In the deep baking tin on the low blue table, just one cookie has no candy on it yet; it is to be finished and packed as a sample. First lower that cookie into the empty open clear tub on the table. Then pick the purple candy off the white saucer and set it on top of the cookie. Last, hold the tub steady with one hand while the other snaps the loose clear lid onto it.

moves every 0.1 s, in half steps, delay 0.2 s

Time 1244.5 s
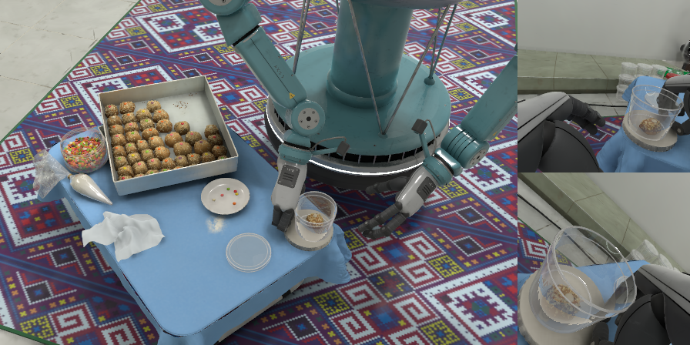C546 R519712418499600497461497408000t518536606i519554607m507543569e490611472 L560705422427566518524500597092t515507624i521400625m504400625e631612453

Rt500497501i499503501
hold
hold
hold
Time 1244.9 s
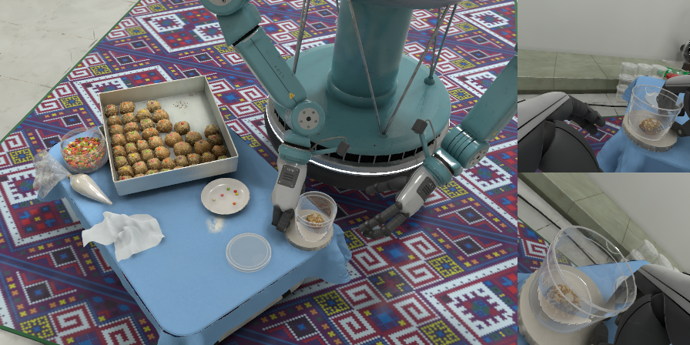C546 R519712418499600497461497408002t518534606i518557607m507543569e490611472 L560705422427566518524500597092t515507624i521400625m504400625e631612453

hold
hold
hold
hold
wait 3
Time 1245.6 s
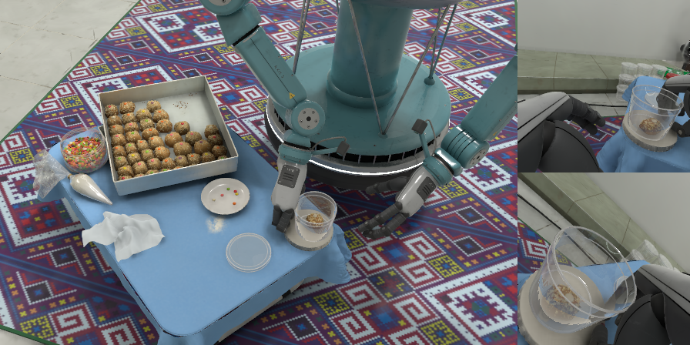C546 R519712418499600497461497408002t518533606i518557607m507543569e490611472 L560705422427566518524500597092t515507624i521400625m504400625e631612453

hold
hold
R500500500
R500498500
R500496500
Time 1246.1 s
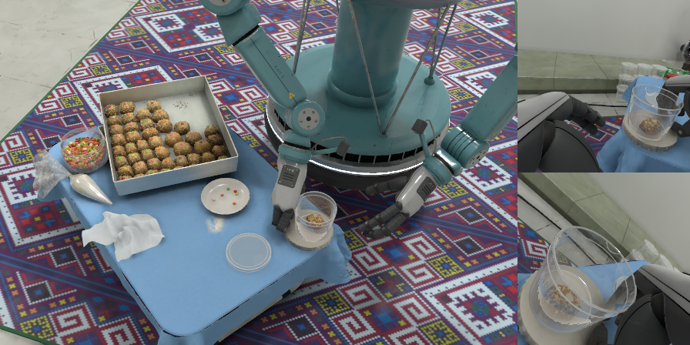C546 R519712418499600497461497408002t518533606i518557608m507543569e489611472 L560705422427566518524500597092t515507624i521400625m504400625e631612453

R500494500t500501500i500501500m500500501
R500492500t500502500m500500502
R500490500
R500490500m500500502
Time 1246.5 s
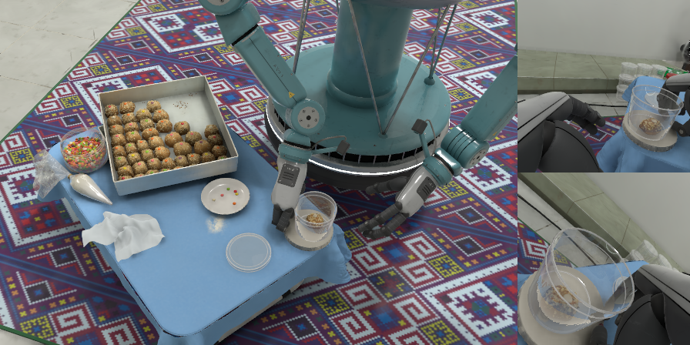C546 R519711418499600497461497408003t518533607i518558608m507543570e488611472 L560705422427566518524500597092t515507624i521400625m504400625e631612453

R496490501m499500502
R492490503m499500502
R491492504m500500502
R492496503
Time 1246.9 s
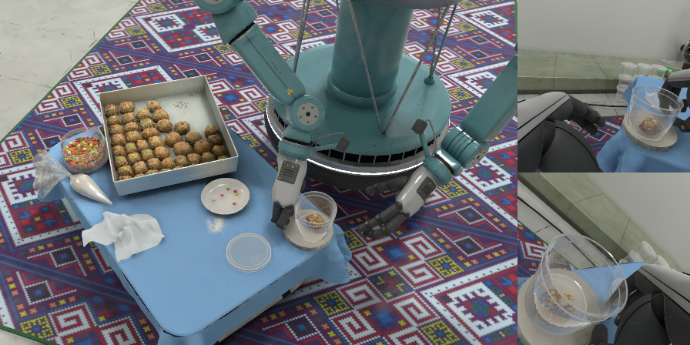C546 R518709419499600497461497408002t518534607i518559608m506543572e485611473 L560705422427566518524500597092t515507624i521400625m504400625e631612453

hold
R498500501
hold
hold
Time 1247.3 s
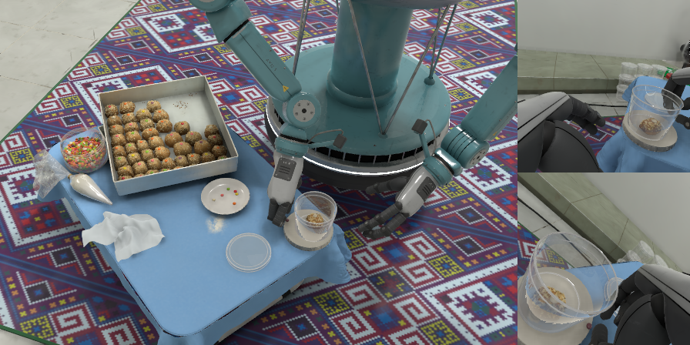C546 R517708419499600497461497408002t518534607i518559608m507543574e484611474 L560705422427566518524500597092t515507624i521400625m504400625e631612453

hold
R494496502502502499500
R488492507502504499500
R478488511502506499500
R471484514504508499500e465492506
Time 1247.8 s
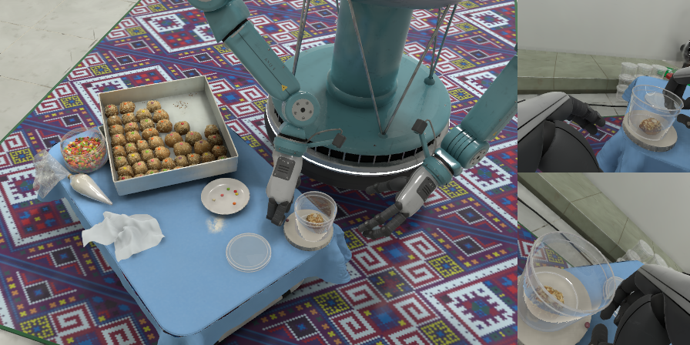C546 R516708420500600498460498409002t518534607i518559608m507543574e482611475 L560705422427566518524500597092t515507624i521400625m504400625e631612453

R468480514504516499500e466492508
R468480511502524499500e477496512
R473484510500530500500e491500514
R474488509500532500500e498502511
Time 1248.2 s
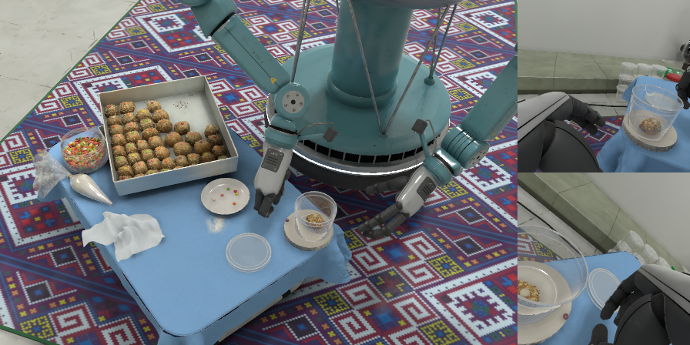C546 R510704423501600500450500414002t518534607i518559608m507543574e475609477 L560705422427566518524500597092t515507624i521400625m504400625e631612453

R482492506500530500500e505502506
R485494503500526500500
R491494501500520500500
R494496502500514500500
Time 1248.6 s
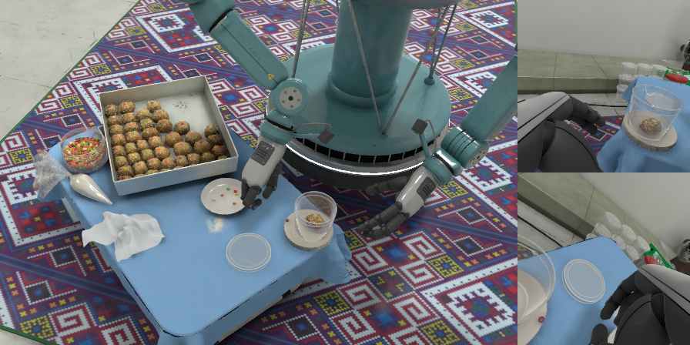C546 R505702424501600500432500426002t518534607i518559608m507543574e476610478 L561705422427566518524500597092t515507624i521400625m504400625e631612453

hold
hold
hold
Rt500497504i498505506
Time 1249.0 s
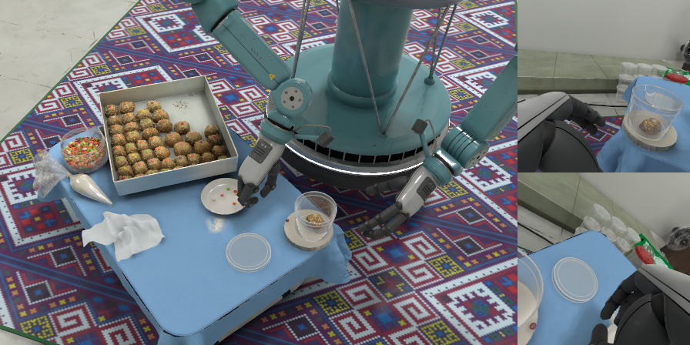C546 R504701424501600500428500431002t518534607i518559608m507543574e476610479 L560705422427566518524500597092t515507624i521400625m504400625e631612453

Rt500485514i497519515
Rt500470518i496536517
Rt500460513i497537510
Rt499468504i500528500
Rt498481498
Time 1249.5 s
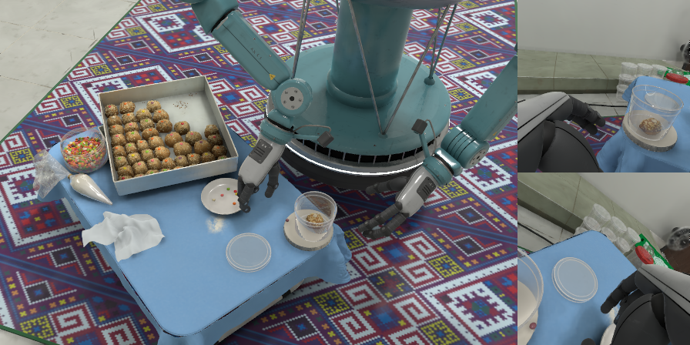C546 R504701424501600500428500431046t518507625i514593626m507543574e476610479 L560705422427566518524500597092t515507624i521400625m504400625e631612453

Rt498492498
Ri501502500
hold
Rt499502501i500498501
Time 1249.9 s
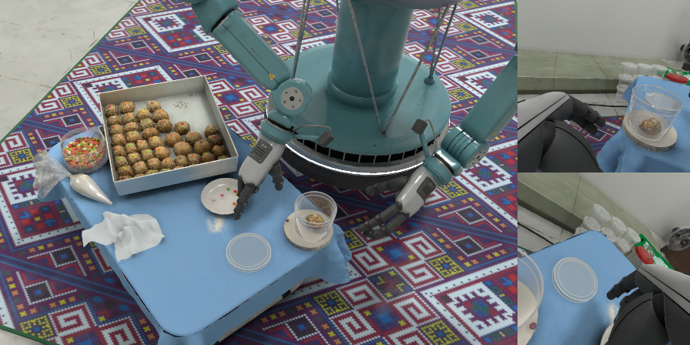C546 R504701424501600500428500431071t516488623i515606623m507543574e476610479 L560705422427566518524500597092t515507624i521400625m504400625e631612453

Rt500512502i500488502
R500500500502504499500t500516501 L500500503
R498500501502508499500t500512501i500489501 L496500505
R498500501502510496500t500508500i500489500 L494500509
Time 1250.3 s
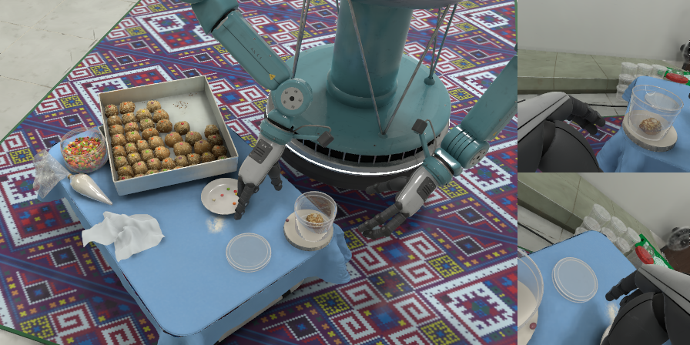C546 R504701424501600500427501432059t515495624i515596626m507543574e476610479 L560705422427566518524500597092t515507624i521400625m504400625e631612453

R496500501502514493500i500489500 L494498512
R496500501504518492500t500501498i500490500 L492498516
R496500501505522489500t500506499i500489500 L490500517
R496500501505526486500t500510500i500489500 L490500520
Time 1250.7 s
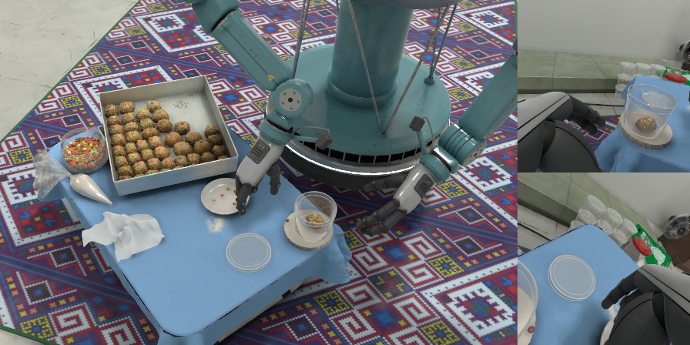C546 R504701424505600502421505439044t515504625i515584626m507543574e477610479 L559705425427566518524500597092t515507624i521400625m504400625e630613455

R496500501505528486500t500510500i500488500 L488500521
R496500501505530486500t500510500i500487500 L484498522
R496502501507532485500t500509500i500487500 L484500522
R496502501507534485500t500510500i501488500e501500494 L485500523500498500500
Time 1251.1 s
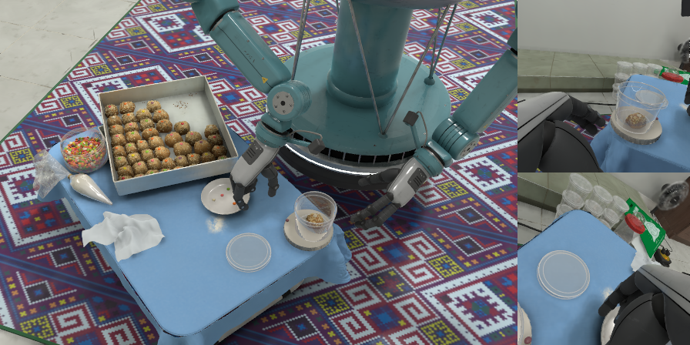C546 R503701425516599503411516457027t515515625i515570626m507543574e477610480 L556705429427566518524500597092t515507624i521400625m504400625e629613458

R497502500507536485500t500511500i500493500 L485500523
R499502498505536484500t500512500 L484500522500496503500
R503502500507536482500t500512500 L484500519500494503500
R504504499507536482500t500505499i501494498 L481500519501494502500
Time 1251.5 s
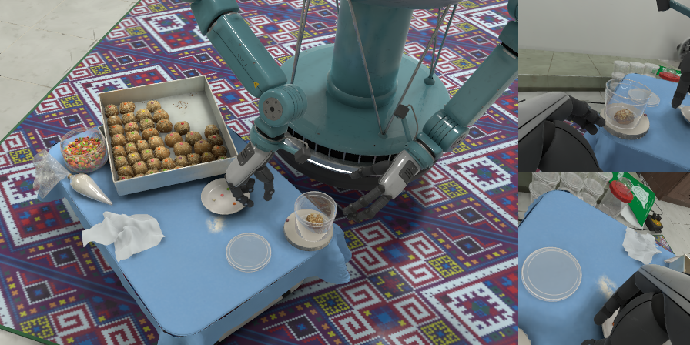C546 R503702425528596502406528482010t515527625i516559626m507543574e478611479 L553705434426565517523500597092t515507624i521400625m504400625e627613462

R506504498505534486500t501512495i503485494m500500498 L483500517501494502500
R510504497502528489500t500502499i500499499m499500501 L483500517
R512504496500524493500t500501501i499505502 L483500515500496500500
R512506496500522493500 L483500515500494500500
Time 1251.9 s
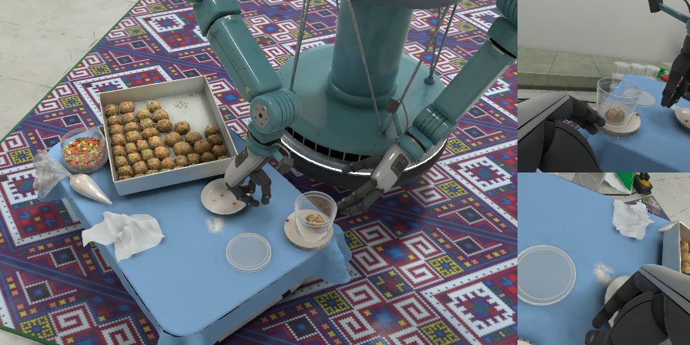C546 R505702424538592497408538506000t516537622i517550623m507543573e480611479 L549704437425564514519500598092t515507624i521400625m504400625e623614465

R515504497499522496500i499504501 L485500513501494502500
R516504495499520496500e512502493 L485500511500496503500
R514504495499518496500e510500493 L486500508500496503500
R514504495499516496500e511500495 L489500508
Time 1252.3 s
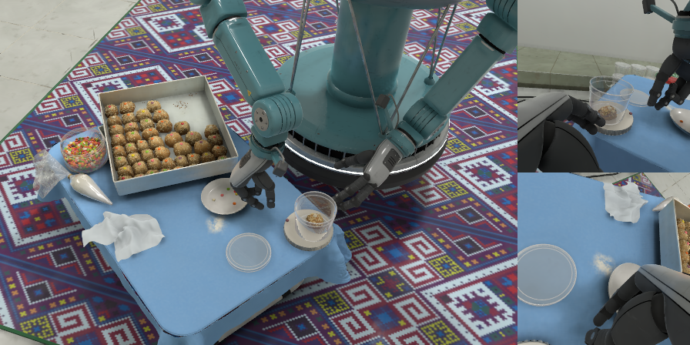C546 R508703423541591491411542520000t515535625i516557625m506543575e483612478 L546704440424564512515500599092t515507624i521400625m504400625e619614468

R513504498499514496500 L490500507500498500500
R509504499499510498500 L492502506500498500500
R506502498499508498500 L494500505500498500500
R505500496 L497500502500498500500
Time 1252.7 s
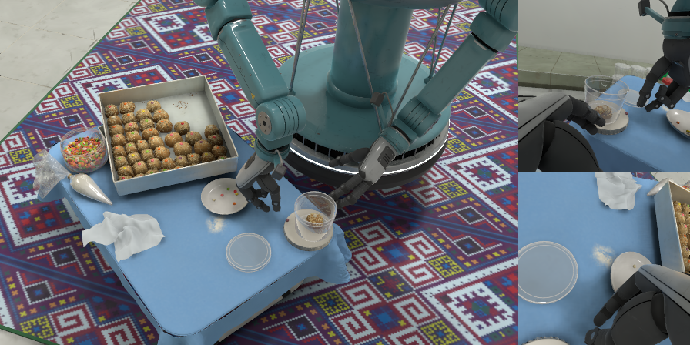C546 R511704422542590486415544529000t515535625i516558625m506543575e486612478 L544705441423563510513500599092t515507624i521400625m504400625e616614469

R503500498
R502500499500502500500 L498500501
hold
hold
